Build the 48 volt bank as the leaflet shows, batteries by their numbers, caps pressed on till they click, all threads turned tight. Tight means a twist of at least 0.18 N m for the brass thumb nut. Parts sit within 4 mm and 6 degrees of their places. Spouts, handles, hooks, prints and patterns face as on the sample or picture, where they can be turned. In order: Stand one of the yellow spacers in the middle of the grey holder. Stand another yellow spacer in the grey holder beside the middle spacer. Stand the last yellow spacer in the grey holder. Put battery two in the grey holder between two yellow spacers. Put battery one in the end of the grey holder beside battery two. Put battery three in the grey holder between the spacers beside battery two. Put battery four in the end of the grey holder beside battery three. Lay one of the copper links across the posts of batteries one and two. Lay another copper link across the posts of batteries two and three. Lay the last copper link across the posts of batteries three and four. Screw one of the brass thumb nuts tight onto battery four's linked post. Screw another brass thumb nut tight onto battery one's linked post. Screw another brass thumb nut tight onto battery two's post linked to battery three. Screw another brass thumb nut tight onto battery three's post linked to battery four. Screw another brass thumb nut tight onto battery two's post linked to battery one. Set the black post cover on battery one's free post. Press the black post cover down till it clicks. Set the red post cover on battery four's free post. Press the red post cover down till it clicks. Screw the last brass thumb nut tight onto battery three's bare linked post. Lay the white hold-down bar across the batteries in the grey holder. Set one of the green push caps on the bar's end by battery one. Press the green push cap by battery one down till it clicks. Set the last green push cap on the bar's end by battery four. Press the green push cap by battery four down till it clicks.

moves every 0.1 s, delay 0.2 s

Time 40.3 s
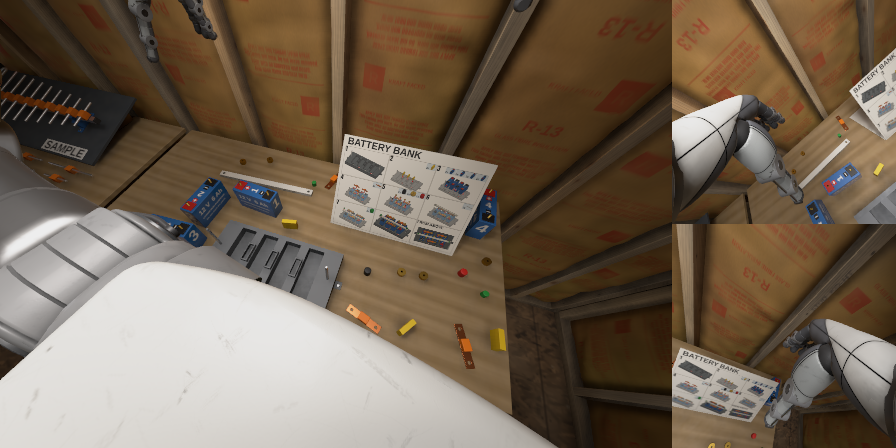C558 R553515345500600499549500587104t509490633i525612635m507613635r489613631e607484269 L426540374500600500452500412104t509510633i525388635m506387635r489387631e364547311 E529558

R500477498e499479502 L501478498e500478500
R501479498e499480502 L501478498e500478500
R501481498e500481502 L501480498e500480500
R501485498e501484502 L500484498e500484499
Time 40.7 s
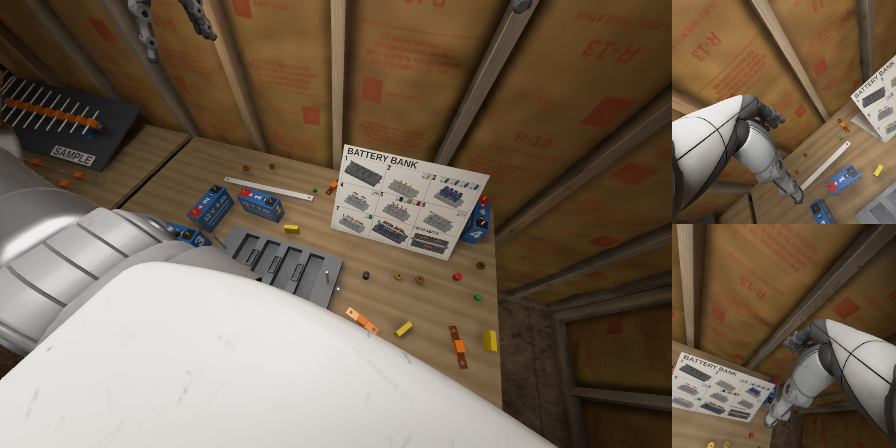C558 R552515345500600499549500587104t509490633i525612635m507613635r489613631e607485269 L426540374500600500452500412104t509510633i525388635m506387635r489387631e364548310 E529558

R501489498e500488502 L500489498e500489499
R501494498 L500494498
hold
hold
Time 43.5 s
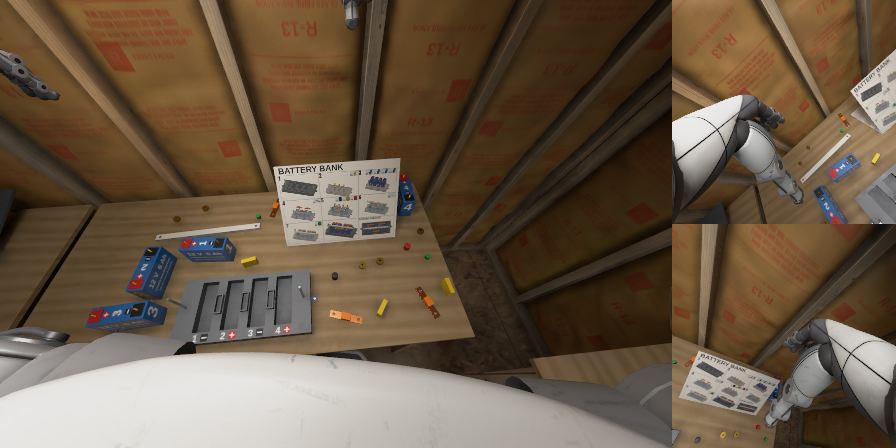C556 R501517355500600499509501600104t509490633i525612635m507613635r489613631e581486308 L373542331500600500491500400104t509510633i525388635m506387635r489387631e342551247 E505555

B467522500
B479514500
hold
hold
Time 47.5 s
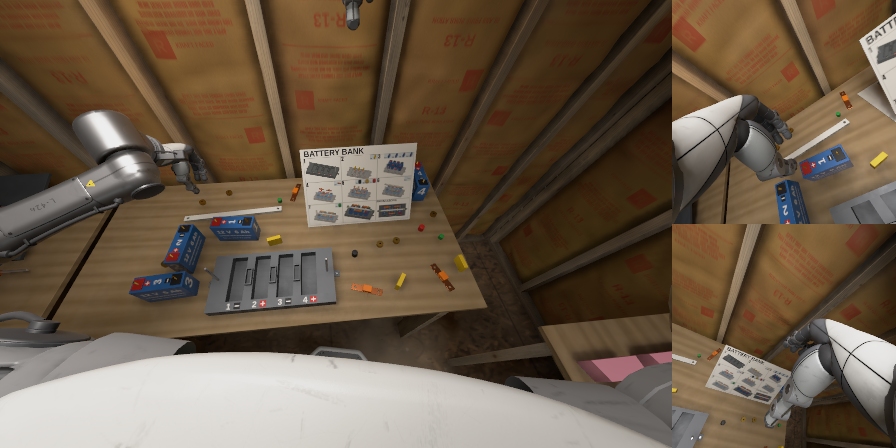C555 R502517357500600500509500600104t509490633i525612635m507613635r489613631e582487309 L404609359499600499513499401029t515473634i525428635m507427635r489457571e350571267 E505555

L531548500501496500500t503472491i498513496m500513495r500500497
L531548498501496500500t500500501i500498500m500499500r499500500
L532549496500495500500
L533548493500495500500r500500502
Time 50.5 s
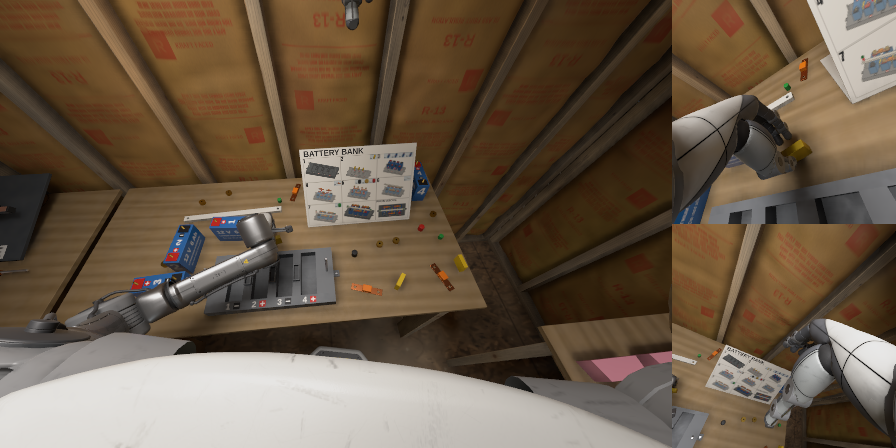C555 R501517357500600500509500600104t509490633i525612635m507613635r489613631e581487310 L438673356500600499531500405027t515471634i525428635m507428635r489457571e383619269 E505555

L501504499i500505500
Lt501496500i500505500m500504500
Lt501497500i500505500m500504500
Lt500497500i500505500m500504500
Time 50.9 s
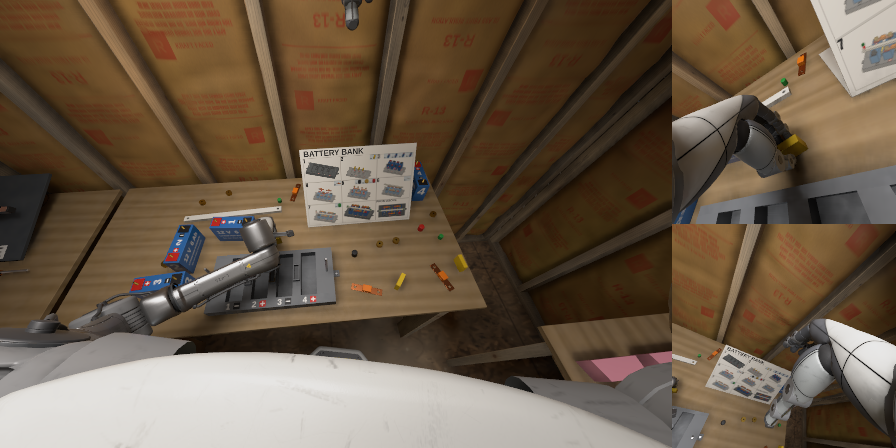C555 R501517357500600500509500600104t509490633i525612635m507613635r489613631e581487310 L438678356500600500532500405018t516466634i526432636m507432635r489457571e384620268 E505555

Lt501497500i500506500m500504500
Lt500499500i500506500m500504500
Li500502499m501500500
Lt501491497i499504498m500502498r500500499
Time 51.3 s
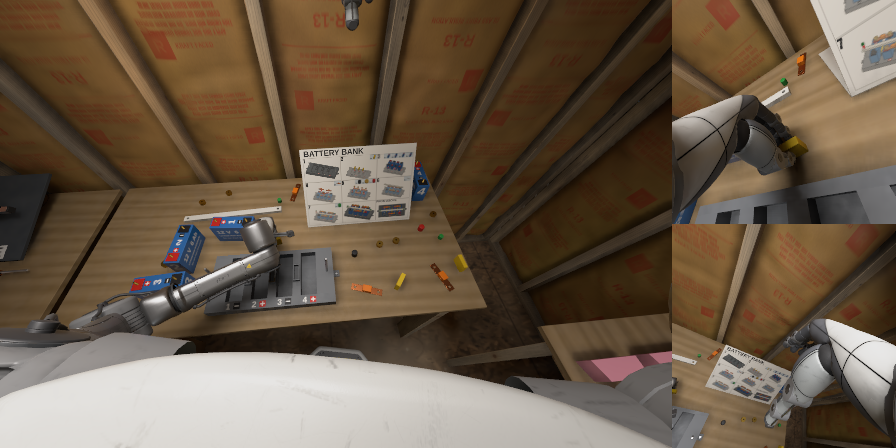C555 R501517357500600500509500600104t509490633i525612635m507613635r489613631e581487310 L438678356500600500532500405012t516465634i526437636m507435635r489457571e384620268 E505555

L500498499t502483495i498506497m500505497r500500497
L500492499t502479493i498509497m499508496
L501485498500501500500t502481493i498510496r500500497
L502482496500506500500t502482494i498511496m499509497r500500497
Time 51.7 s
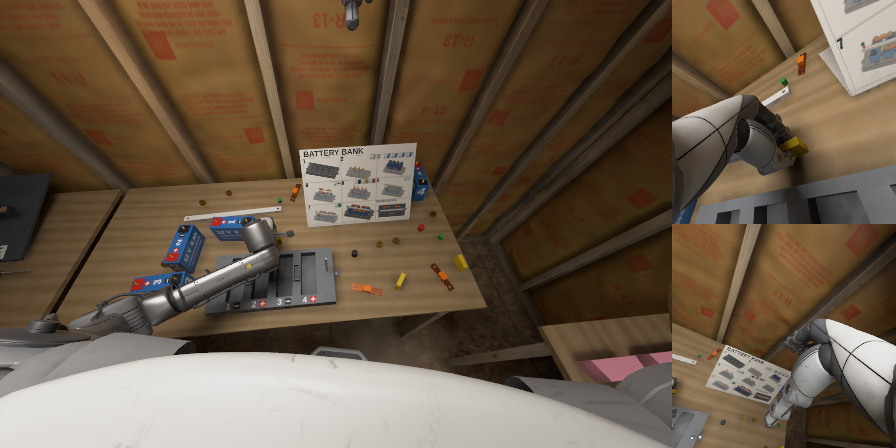C555 R501517357500600500509500600104t509490633i525612635m507613635r489613631e581487310 L438678356500600500532500405010t516463634i526438636m507436635r489457570e384620268 E505555

L502484494500512500500t502482494r500500497
L502487491500516500500t502482494r500500497
L501489489500518500500t502482493r500499497
L502490488500519500500t502481493r500499497e477479500
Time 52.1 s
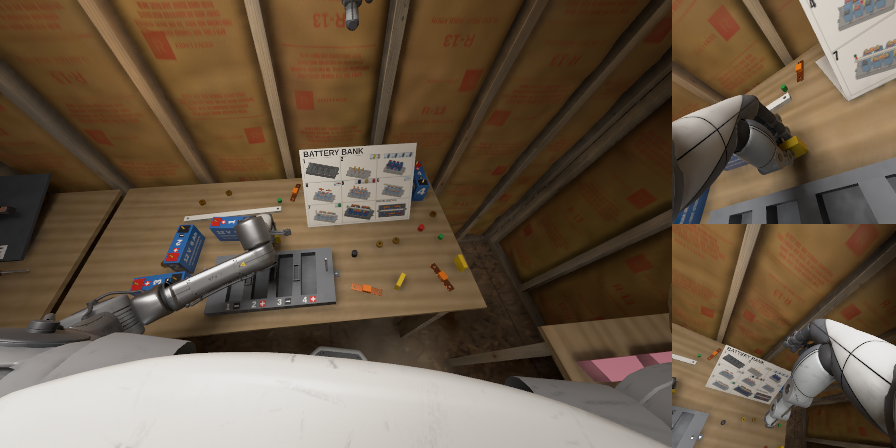C555 R501517357500600499509500600104t509490633i525612635m507613635r489613631e581487310 L438671355500600500521500402009t516463634i526438636m507437635r489457566e378616268 E505555

L502491488500520500500t502481493r500499497
L502491488500519500500t501482494r500499498
L503492487500519499500t501482494
L503493486499519499500t501482494r500498499
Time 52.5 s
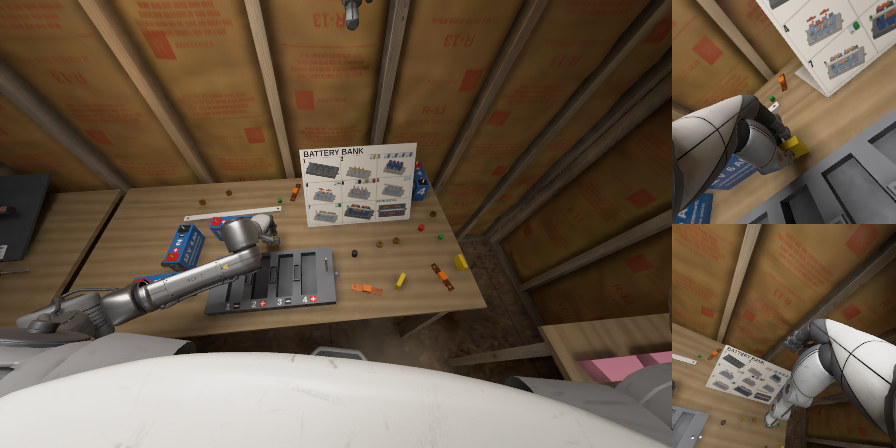C555 R501517357500600500509500600104t509490633i525612635m507613635r489613631e581487310 L439667350499600501493501400009t516462634i526438636m507437635r489455562e369607267 E505555

L502493486499519500500t501481493
L502493487500519500500t501481493
L502494487500519499500t501481493
L503495486500519499500t501481493
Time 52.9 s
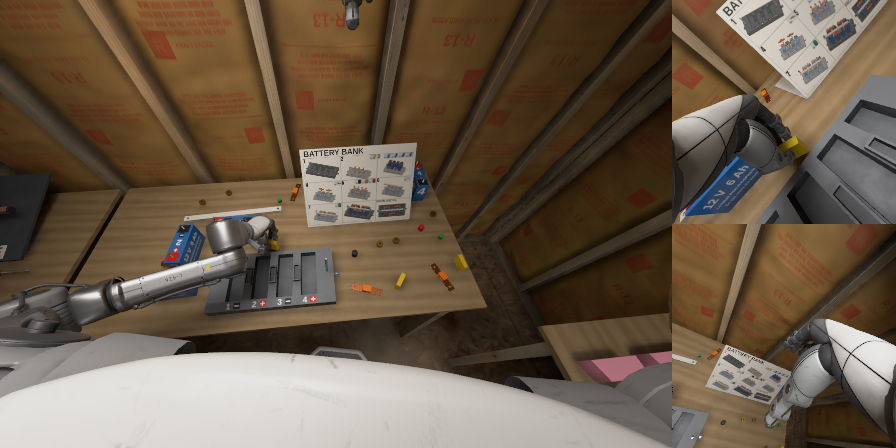C555 R501517357500600500509500600104t509490633i525612635m507613635r489613631e581487310 L440665345499600500466500406009t516463634i526438636m507437635r489453561e362598267 E505555

L503495486500519500500t501481493m500508496
L502494486500519500500t501482494
L502494486499519500500t501482494
L503495486499519500500t501482493
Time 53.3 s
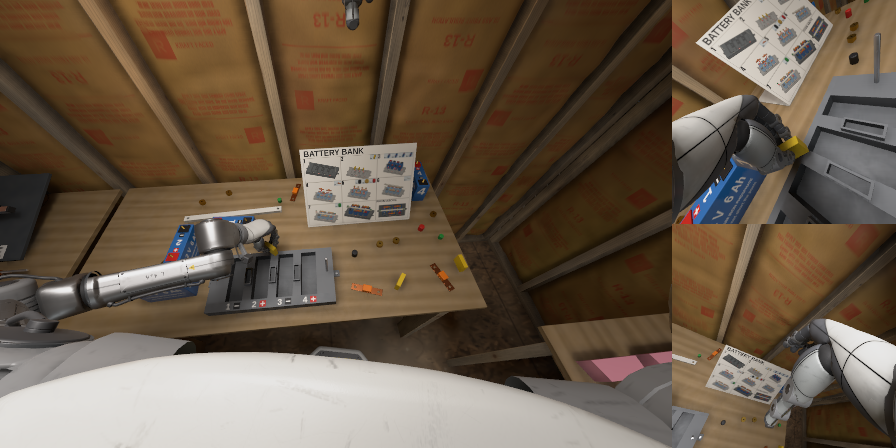C555 R501517357500600500509500600104t509490633i525612635m507613635r489613631e582487310 L441663340500600501444500417009t516463634i526438636m507437635r489453560e358591268 E505555

L503496486499519500500t501481493
L503496486500519499500t501481493
L503495486500519499500t501482493
L503495486499519500500t501482493
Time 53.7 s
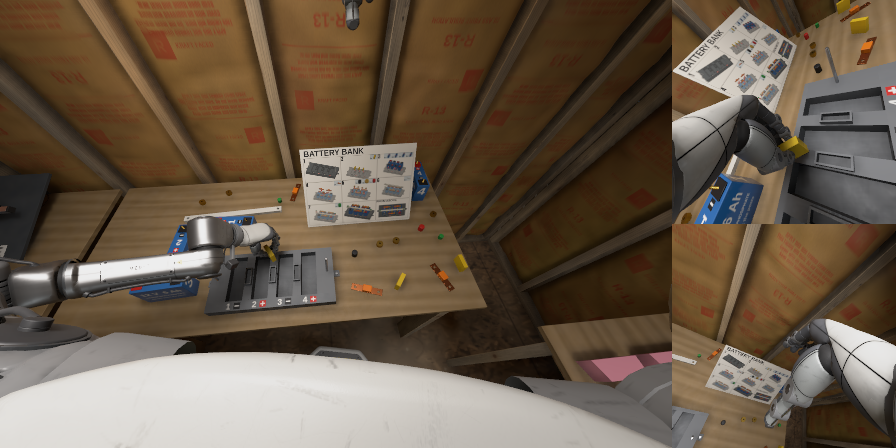C555 R502517357500600500509500600104t509490633i525612635m507613635r489613631e582487310 L442661334500600500421500438009t516463634i526438636m507437635r489453560e354578273 E505555

L503496486499519500500t501482494e501470524
L503497486500519500500t501482494
L502497486500519500500t501482494
L503497485499518500500t501481493
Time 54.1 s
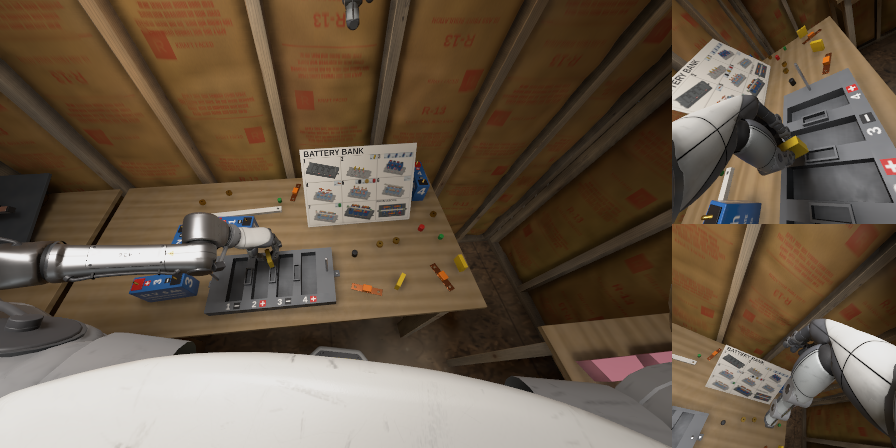C555 R502517357500600500509500600104t509490633i525612635m507613635r489613631e582487310 L442660329500600500409500459009t516463634i526438636m507437635r489453560e353569279 E505555

L503498486499517500500t501481493
L503502486499513500500t501481493
L503506488500508501500t501481493
L502510491t501481493
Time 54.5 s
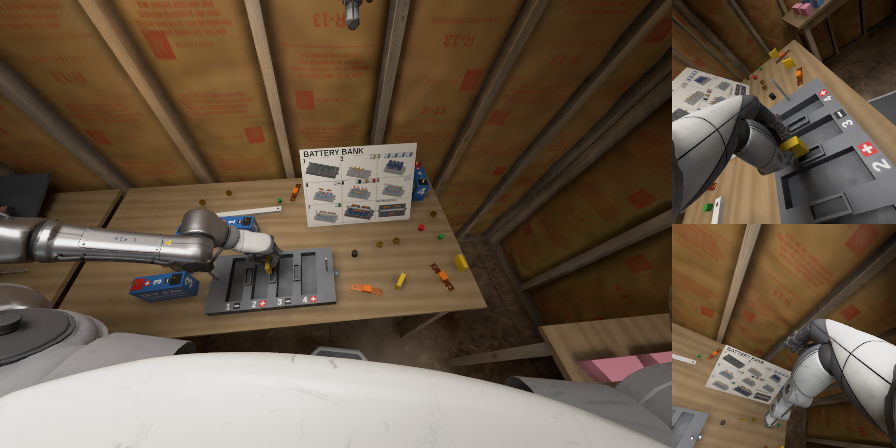C555 R502517357500600500509500600104t509490633i525612635m507613635r489613631e582487309 L443659323501600501401501486009t516463634i526439635m507437635r489453560e355558288 E505555

L502510496t501481494
L501506498499500500500t501481494
L501502499t501481493i498510496
Lt501481493
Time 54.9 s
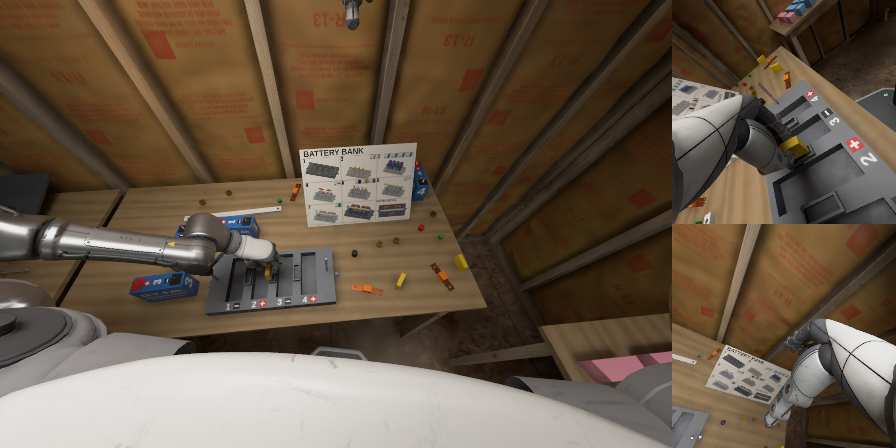C555 R501517356500600500509500600104t509490633i525612635m507613635r489613631e582487309 L443663320500600501400500491009t516463634i526439635m507437635r489453560e356561288 E505555

Lt501481493
Lt501482493
Lt501482493
Lt501482493
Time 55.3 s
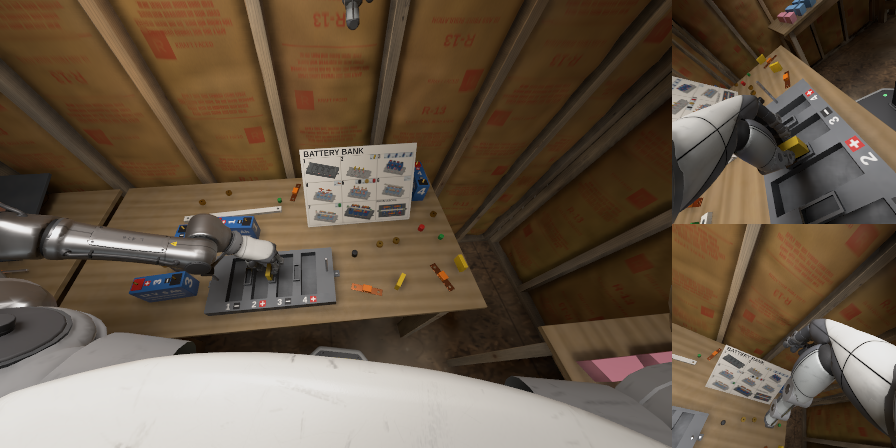C555 R502517357500600499509500600104t509490633i525612635m507613635r489613631e582487309 L443664320500600500400500491009t516463634i526438635m507437635r489453560e356561289 E505555

Lt501482494
Lt501482494
Lt501482494
L502499499t501481494
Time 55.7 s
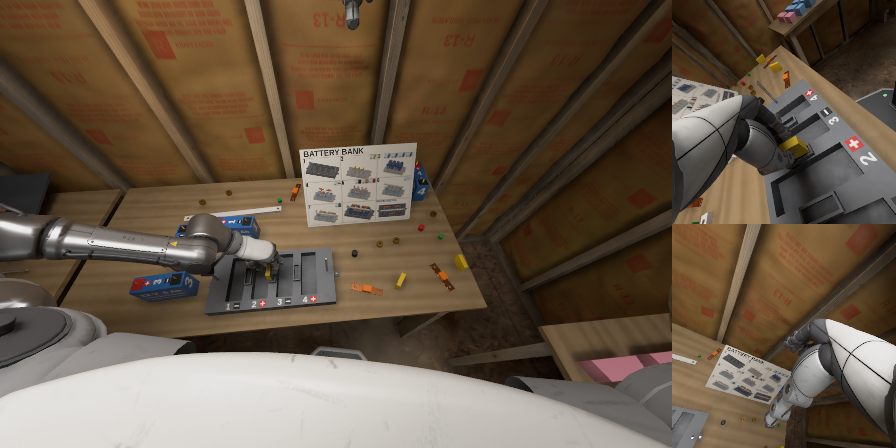C555 R502517357500600500509500600104t509490633i525612635m507613635r489613631e582487309 L443664320500600500400500491009t516463634i526439635m507437635r489453560e356561289 E505555

L503501500500496500500t501481494
L503503500501493500500t501481493
L502504499t501481493
L501504499t501481493
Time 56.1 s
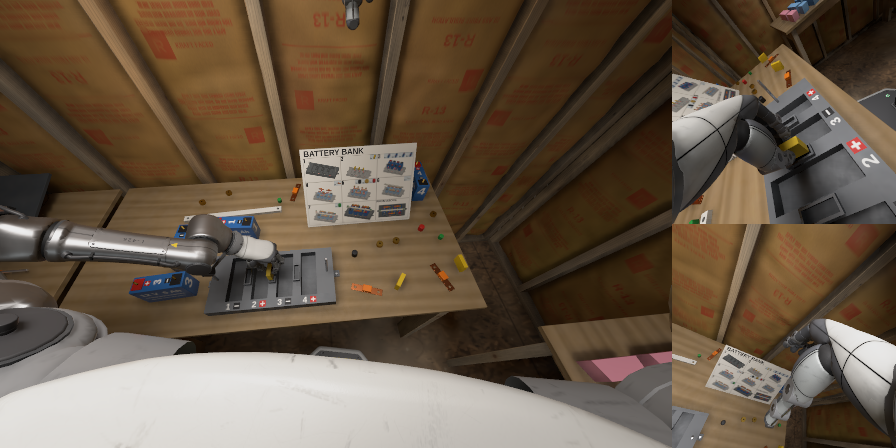C555 R502517357500600499509501600104t509490633i525612635m507613635r489613631e581487309 L444664321500600500401500487009t516463634i526439635m507437635r489453560e356562288 E505555

L501506499t501482493
L501507499t501482493
L501507499t501482493
L501506499t501482494
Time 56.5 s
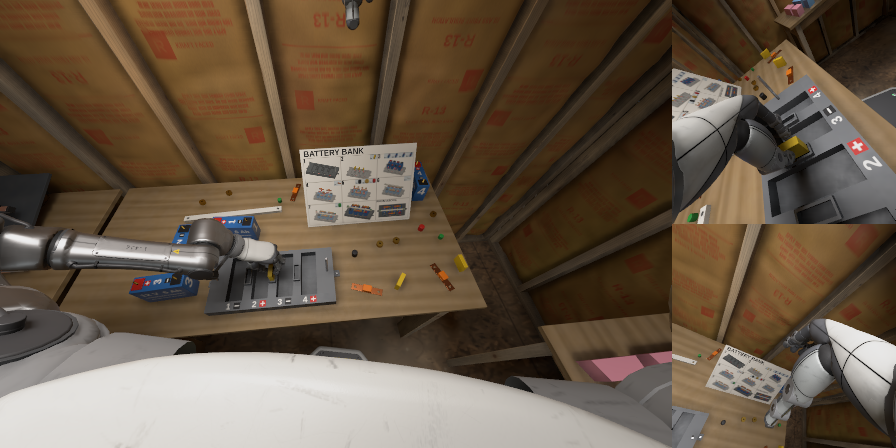C555 R502517357500600500509500600104t509490633i525612635m507613635r489613631e582487310 L444667321500600500401500485009t516463634i526438635m507437635r489453560e356566286 E505555

L501504498t501482494
Lt501482494
Lt501481494i498509497
Lt501481494
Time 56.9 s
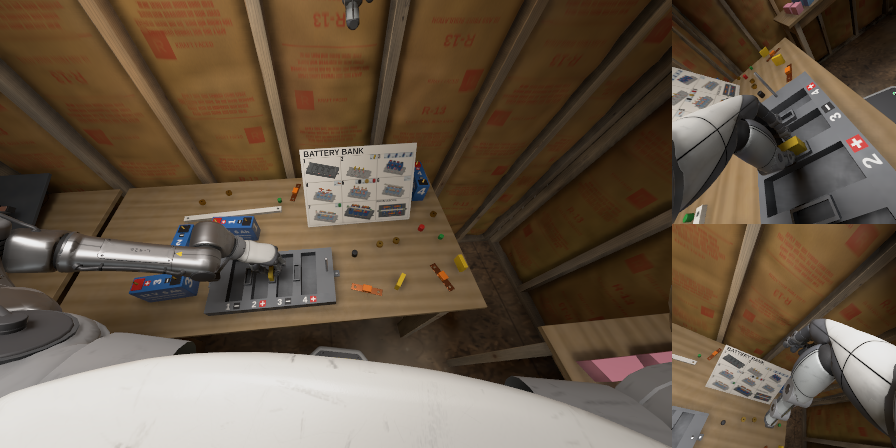C555 R502517357500600500509500600104t509490633i525612635m507613635r489613631e582487309 L444669321500600501401500485009t516463634i526439635m507437635r489453560e356568286 E505555

Lt501486496i499507498m499506498
L501500499t500495498i500503499m500502499
Lt500501500i500500499m500499500
Li500499500
Lm500499500
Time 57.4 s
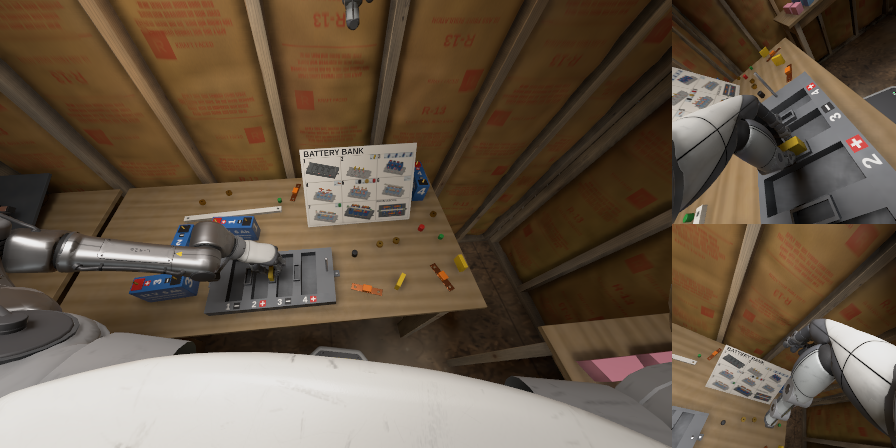C555 R502517357500600500509500600104t509490633i525612635m507613635r489613631e582487310 L444669321500600501401500485011t516464634i526438635m507437635r489453560e356568286 E505555

Lt500500499i500499500m500499500
Lt500502500i500497500m500497500
Lt499504500i500496500m500496500
hold
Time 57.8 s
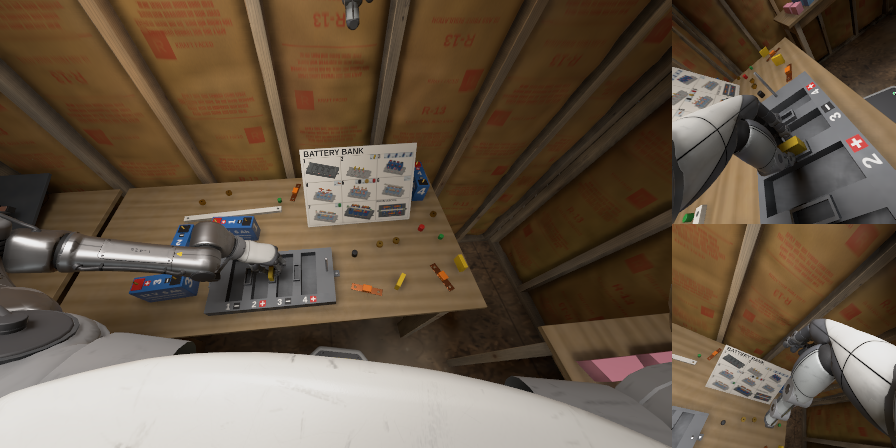C555 R502517357500600499509500600104t509490633i525612635m507613635r489613631e582487309 L444669321500600501401500485014t516466634i526436635m507435635r489453560e356568286 E505555

Lt500502500i500496500m500498500r500502504
L501497499m500499500r500503507
L501490499m500499500r500503507
L501481499t500501500i500498500m500498500r500501506
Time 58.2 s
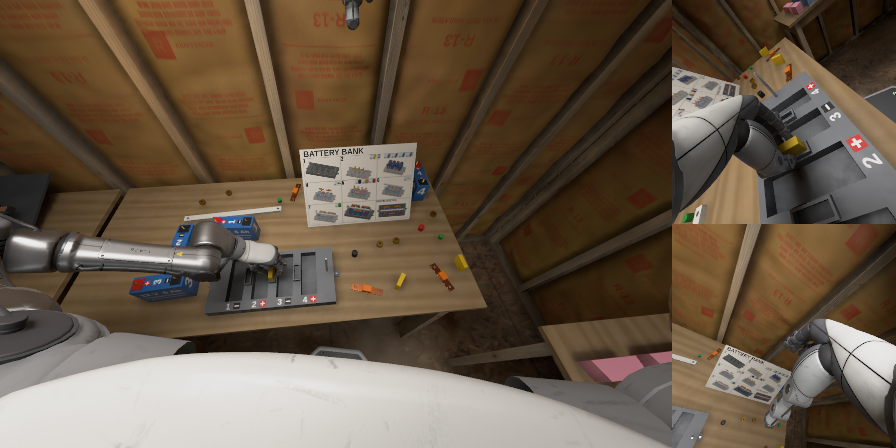C555 R501517357500600500509500600104t509490633i525612635m507613635r489613631e582487309 L444669321500600501401500485021t515469634i526432636m507431635r489455563e356568286 E505555

L501466499t500502500i500497500m500497500r500500504
L502455499r500500503
L509452501
L518458505499502500500
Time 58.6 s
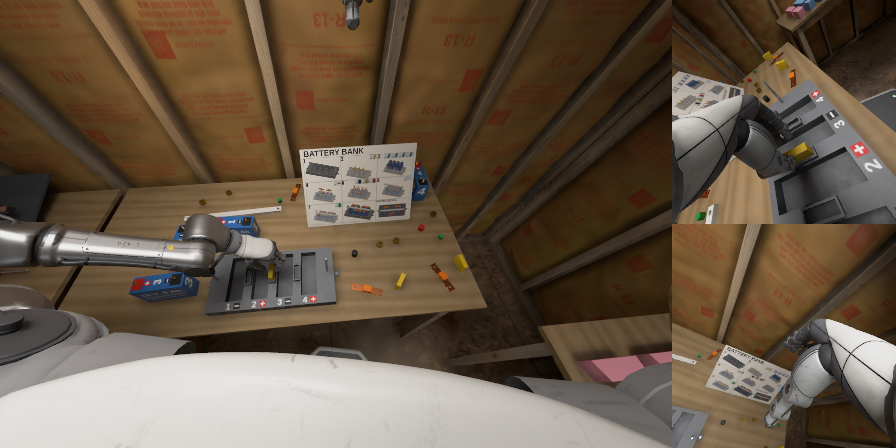C555 R502517357500600499509500600104t509490633i525612635m507613635r489613631e582487309 L444659321500600501401500485025t515470634i526429635m507429635r489456570e355562285 E505555

L532473512499506500500
L545488518500509500500
L552501520500510500500
L553506519500510500500e541517549
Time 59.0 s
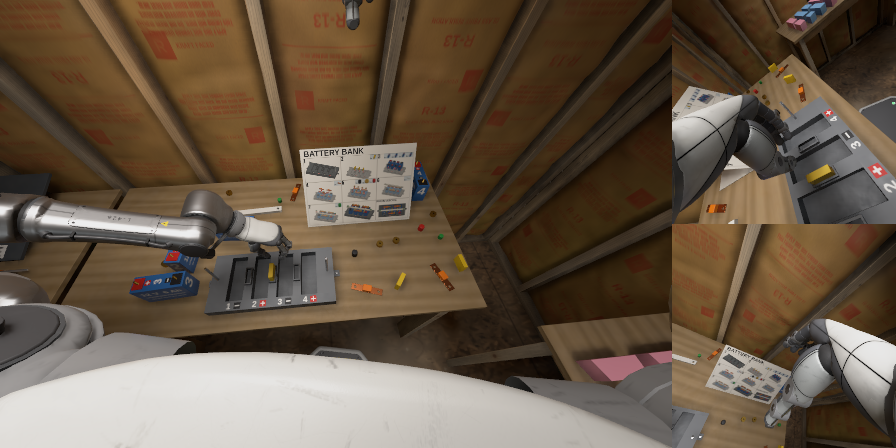C555 R502517357500600500509500600104t509490633i525612635m507613635r489613631e582487310 L453645325500600500401500490026t515470634i526428636m507428635r489457571e356553291 E505555

L553509515500510500500
L554509512501510500500
L554510508501510500500
L555509505501510500500
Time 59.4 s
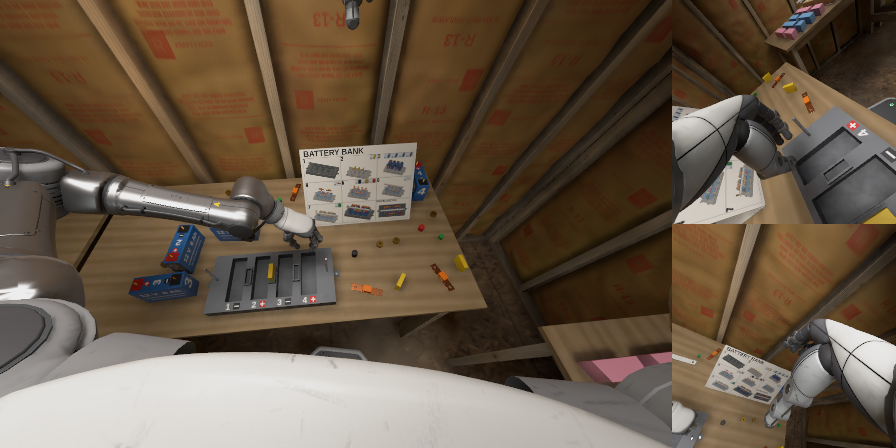C555 R501517356500600499509501600104t509490633i525612635m507613635r489613631e581486309 L478649333500600500400500506026t515470634i526428636m507428635r489457571e376562313 E505555

L555510502500510500500
L555510499500510500500
L555510494501510499500
L555510490501510499500e554512518
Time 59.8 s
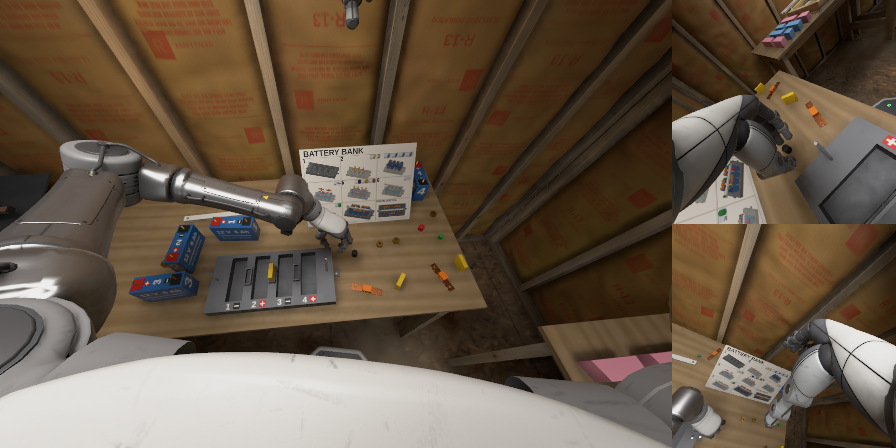C555 R501517356500600500509500600104t509490633i525612635m507613635r489613631e581486309 L497653335500600499402500519026t515470634i526428636m507428635r489457571e392567324 E505555

L554510486501510500500e555510515
L553509483501510500500e555511511
L551509480500509500500e553512507
L550509477500509499500e553512503
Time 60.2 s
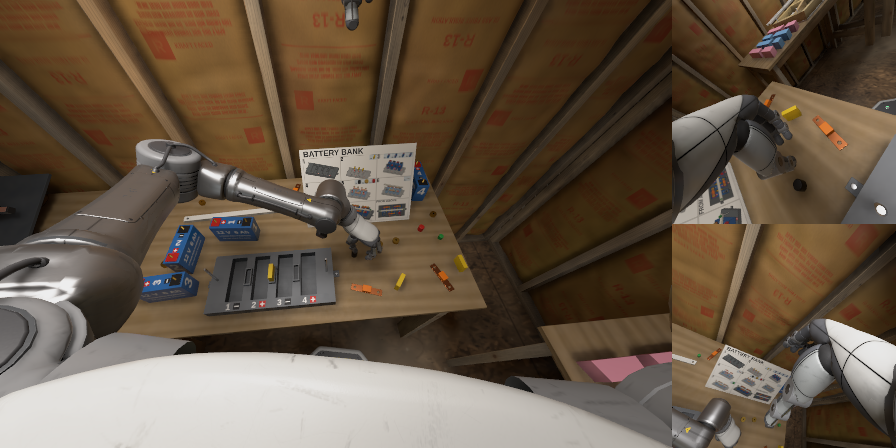C555 R501517356500600500509500600104t509490633i525612635m507613635r489613631e581486309 L523658330500600500406500535026t515470634i526428636m507428635r489457571e420574333 E505555

L549511475501510499500
L546512475501510499500
L538514479501508500500
L528515484500505500500
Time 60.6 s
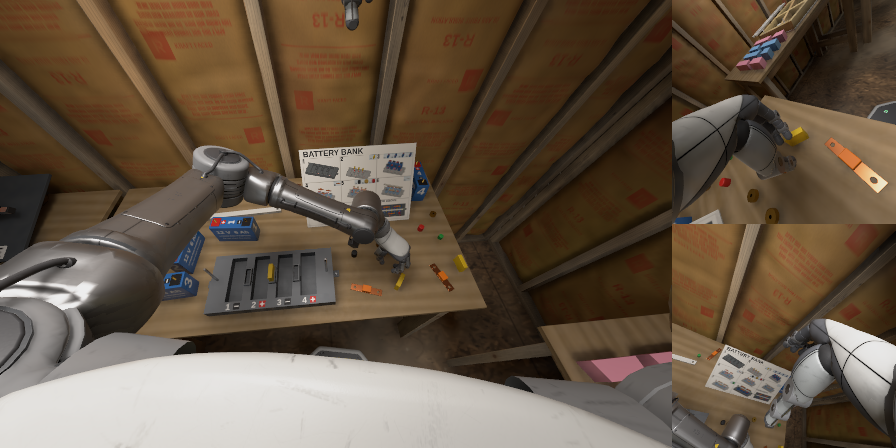C555 R501517356500600499509501600104t509490633i525612635m507613635r489613631e581486309 L541662322500600500412500547026t515470634i526428636m507428635r489457571e436578333 E505555

L515514491
L504511496500501499500
L499506499
hold
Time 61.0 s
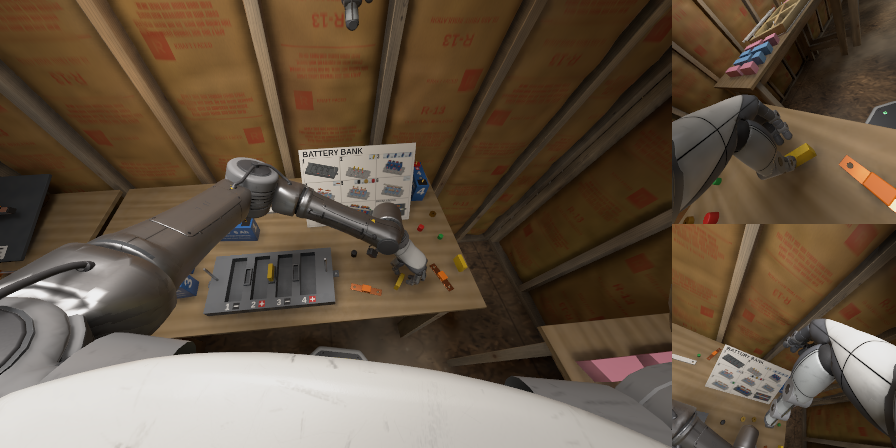C555 R501517356500600500509500600104t509490633i525612635m507613635r489613631e580486309 L551669317500600500415500553026t515470634i526428636m507428635r489457571e451584330 E505555

L499499499
hold
hold
hold
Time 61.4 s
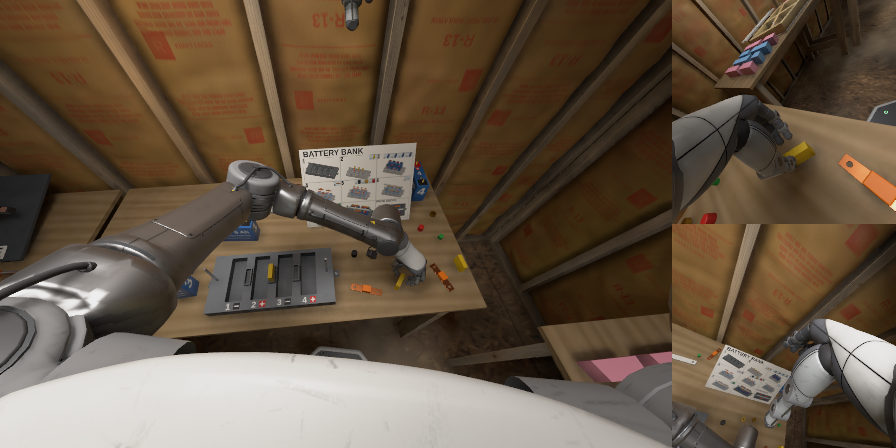C555 R501517356500600500509500600104t509490633i525612635m507613635r489613631e581486309 L551670317500600500415500553026t515470634i526428636m507428635r489457571e451584330 E505555

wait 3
L498499499
hold
hold
L499499498
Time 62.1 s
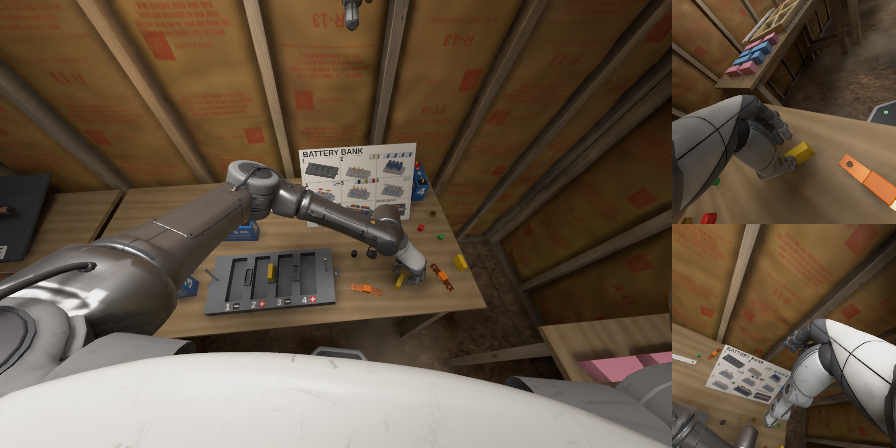C555 R501517356500600500509500600104t509490633i525612635m507613635r489613631e581486309 L551670317500600500415500553026t515470634i526428636m507428635r489457571e451584330 E505555

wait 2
L500507498
L500515497
L500518497
L499516498t500499500i500502500m500501500
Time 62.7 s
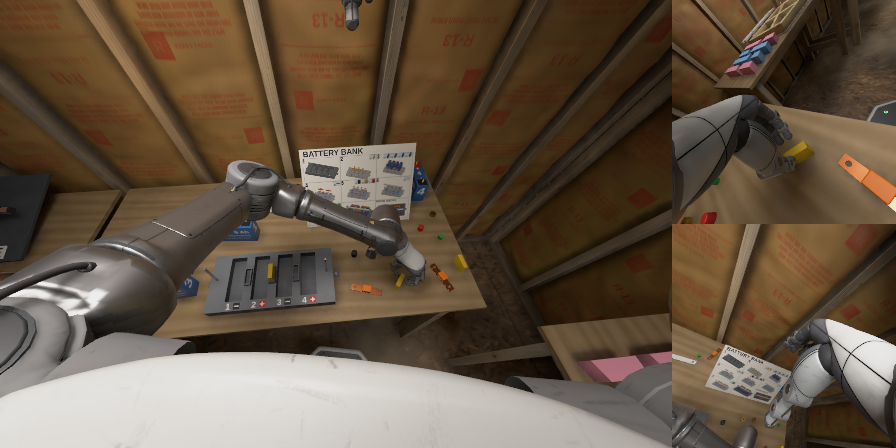C555 R501517356500600500509500600104t509490633i525612635m507613635r489613631e581486309 L551672316500600500415500553026t515470634i526428636m507428635r489457571e451586329 E505555

L499510499t501496501i500505500m500504501
L499504499i500505500
Lt501496500i500506500m500505500
Lt501494500i500506500m500506500
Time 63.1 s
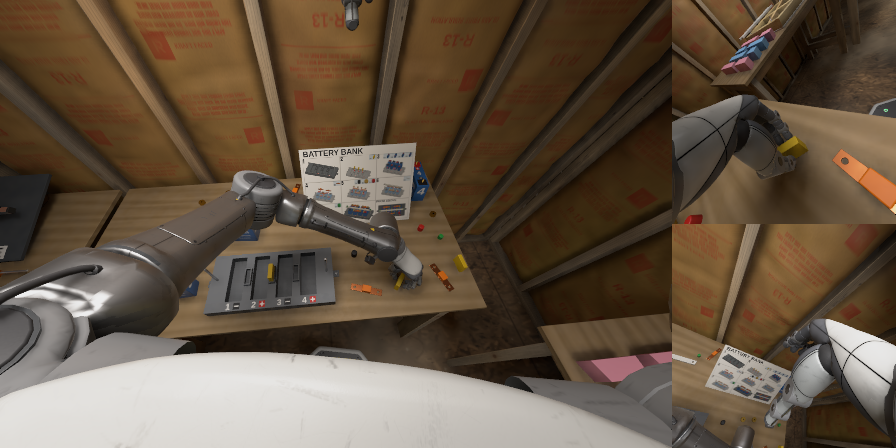C555 R501517356500600500509500600104t509490633i525612635m507613635r489613631e581486309 L551678316500600500415500553024t515469634i526430636m507429635r489457571e452589327 E505555

Li500506500m500506500
Lt501495500i500506500m500506500
Lt500496499i499503499m499502499
Lt501488496i498505498m499505497r500500498
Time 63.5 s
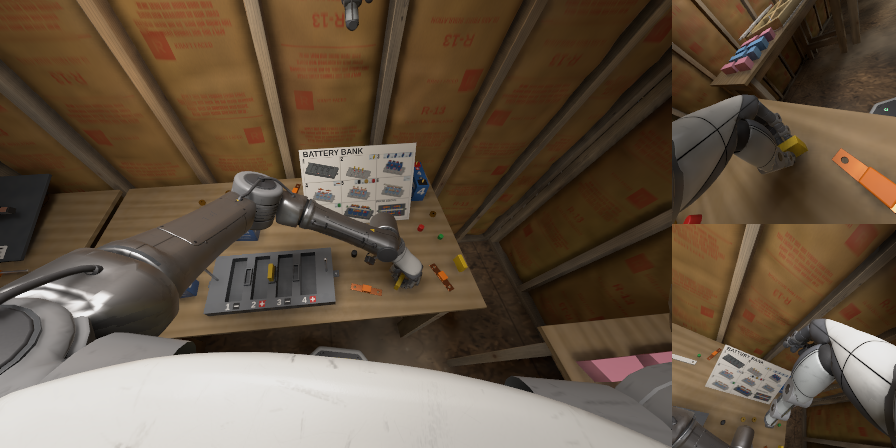C555 R501517356500600500509500600104t509490633i525612635m507613635r489613631e581486309 L551678316500600500415500553012t516464635i526437636m507436636r489457571e452589327 E505555

Lt502480493i498508497m499508496r500500497
L499498499t502479492i498510496m500509495r500500497
L499492499t502479493i498512496m500510496r500500497
L497486498501499500500t502480493r500500497e496490506
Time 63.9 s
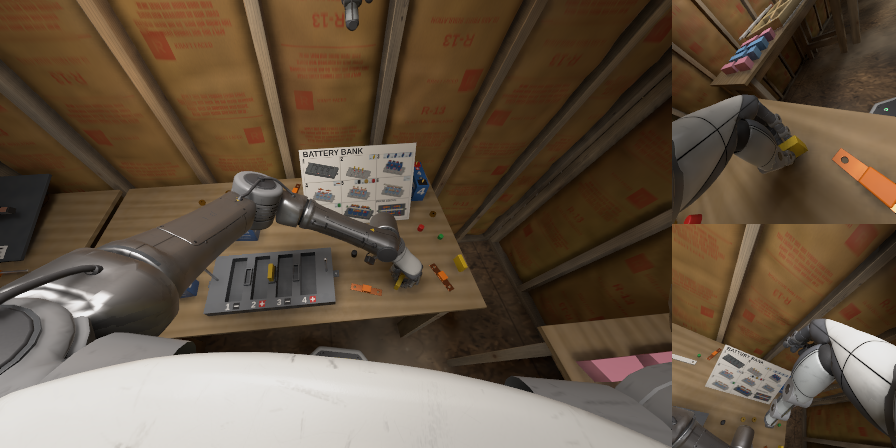C555 R501517356500600500509500600104t509490633i525612635m507613635r489613631e581486309 L551678316500600500415500553009t516462634i526437636m507437636r489457569e452589327 E505555

L488483494501497500500t502480493r500500497
L475482489500496500500t502480493r500500497
L461485485499494500500t502480493m499510495r500499497
L452488482500493500500t502480493r500499497
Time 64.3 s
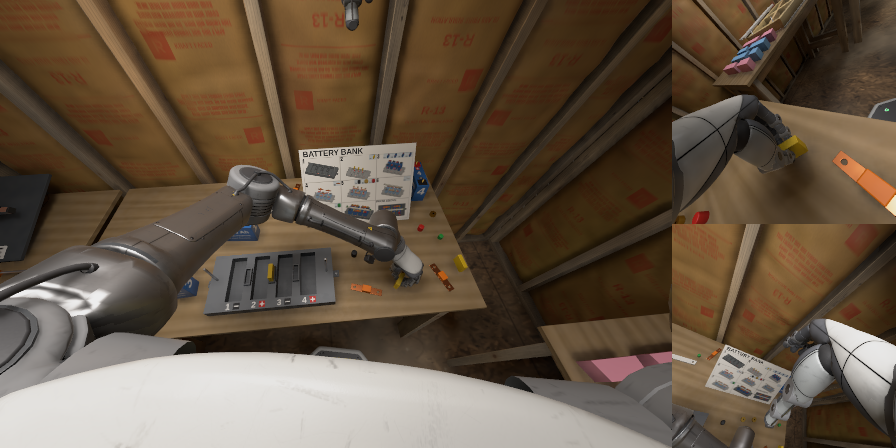C555 R501517356500600500509500600104t509490633i525612635m507613635r489613631e580486309 L547673315500600501414500550009t516462634i526438636m508437636r489457565e445585330 E505555

L448490480500493500500t502480493
L447491480499493500500t502479493r500499498
L447492483499492500500t502479493
L447492485500492500500t502479493r500499499
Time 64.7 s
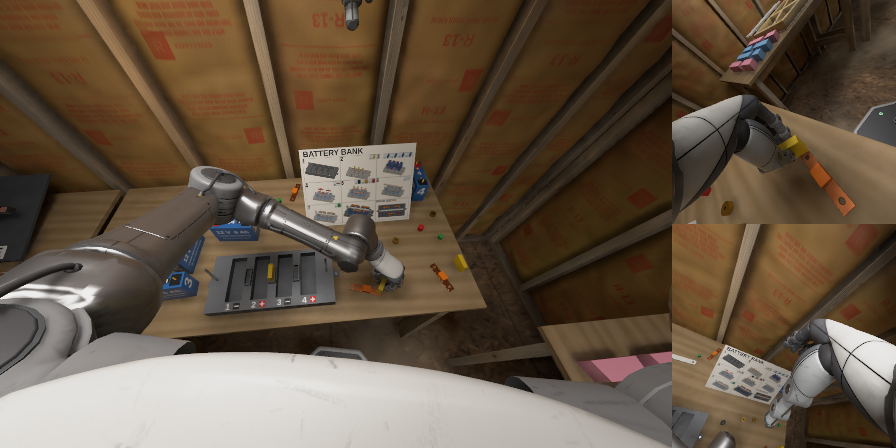C555 R501517356500600500509500600104t509490633i525612635m507613635r489613631e581486309 L529667308500600501409500542009t516462634i526438636m508437635r489456562e421589326 E505555

L447492488500493501500t502479493r499498499
L446493490499493501500t502479493
L446493493499493501500t502479493
L446492495500493500500t502479493
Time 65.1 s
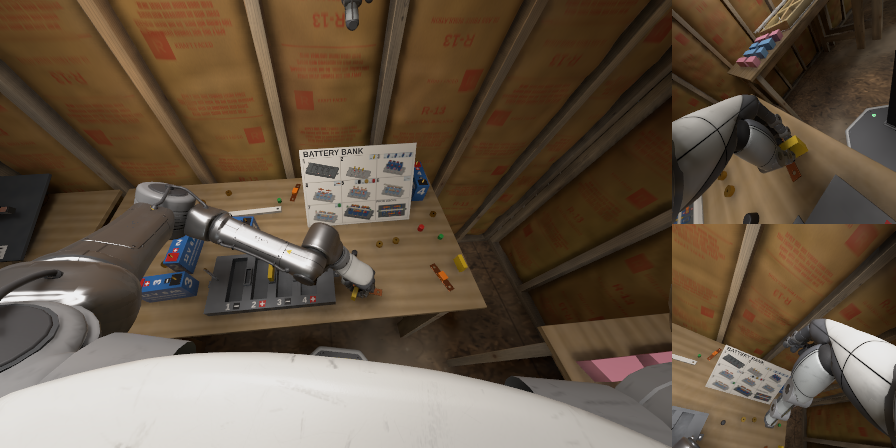C555 R501517356500600500509500600104t509490633i525612635m507613635r489613631e581487309 L509664303501600501405500533009t516462635i526438636m508437635r489454561e402590320 E505555

L446492498500492500500t502479493
L446492500500492501500t502479493
R501499498 L447492503500493501500t502479492
L448492505500493501500t501479492i498511496
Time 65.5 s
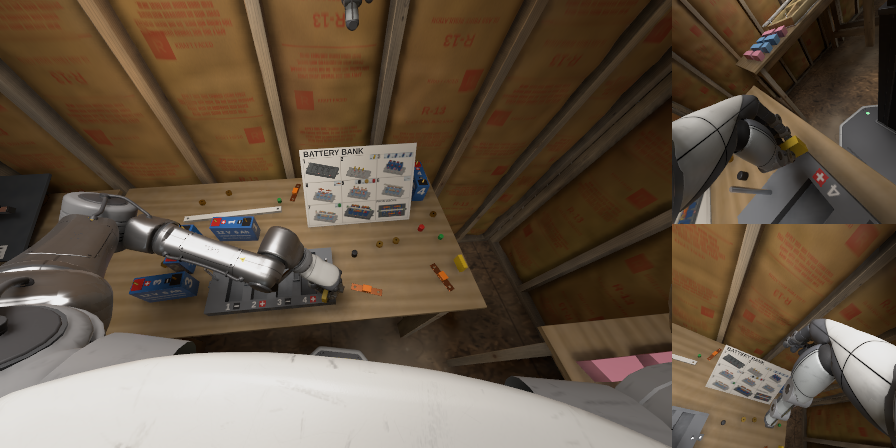C555 R501517356500600500509500600104t509490633i525612635m507613635r489613631e581487309 L487661302501600501402501522009t516462635i526438636m508437635r488453560e379584307 E505555

L448492508499492501500t501479492
L449491510499492501500t501479493
L449491513500493500500t501479493
L449492515500493500500t501479493
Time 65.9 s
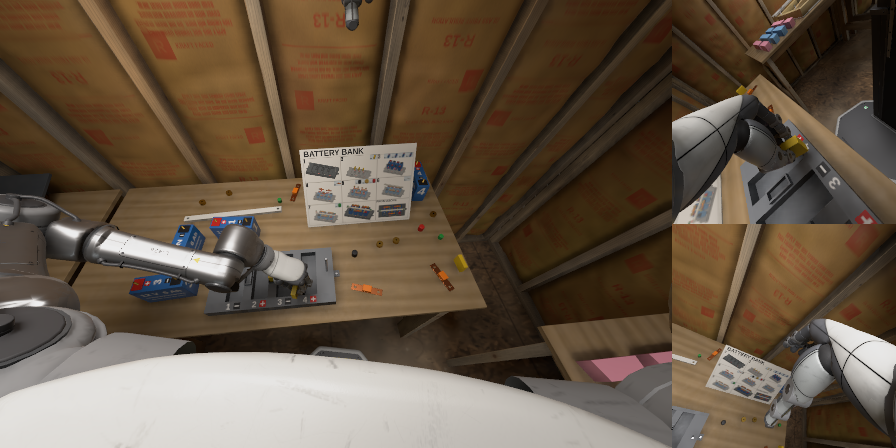C555 R501517357500600500509500600104t509490633i525612635m507613635r489613631e581487310 L462657305500600500400500510009t516462635i526438636m508437635r488453560e359565293 E505555

L450493517500492501500t501479492
L451494518500492501500t501479492
L453500519500493501500t501479492
Re499502501 L456507518500493501500t501479493e503471506
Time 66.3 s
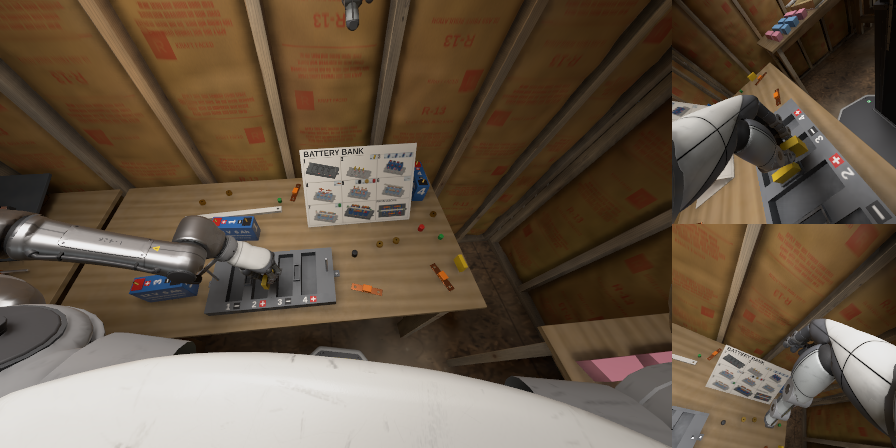C555 R501517357500600500509500600104t509490633i525612635m507613635r489613631e582487310 L440654312501600500400501499009t516462635i526438636m508437635r488453560e353547285 E505555

L469516513t501479493e507488513
L483522507500498501500t501479493e507504514
L495521501t502479492e506510513
L499514499t501479492e504511508
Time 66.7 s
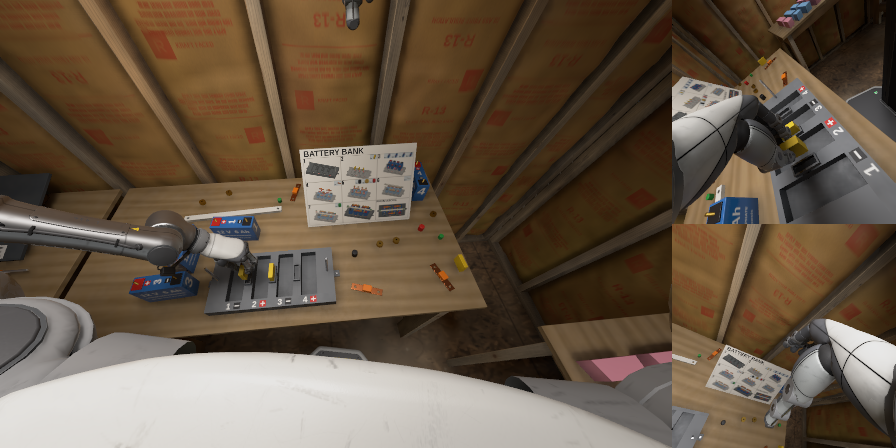C555 R502517357500600500509500600104t509490633i525612635m507613635r489613631e582487310 L425657318501600501400501491009t516463635i526438636m508437635r488453560e353539286 E505555

L501506498t502479492e502506504
Lt501479493e502504503
Lt501479493
Lt501479493
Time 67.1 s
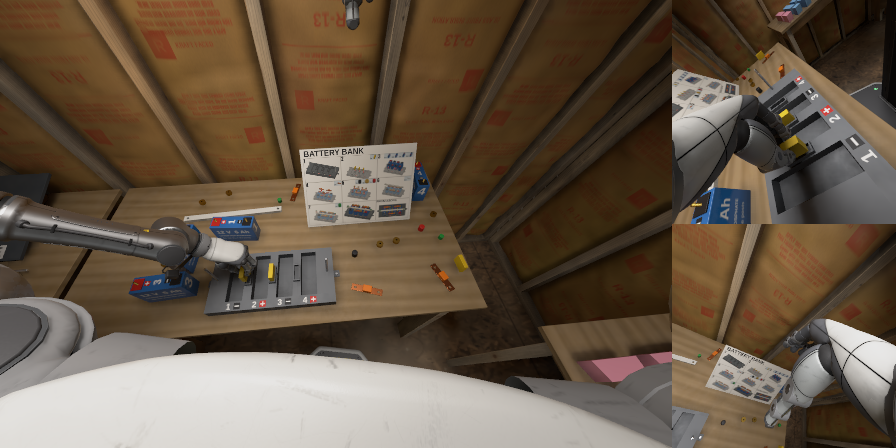C555 R502517356500600499509500600104t509490633i525612635m507613635r489613631e582486309 L423664319500600500400500490009t516462634i526438636m508437635r488453560e355543289 E505555

Lt502479492
Lt502479492
Lt502479492
Lt502479493
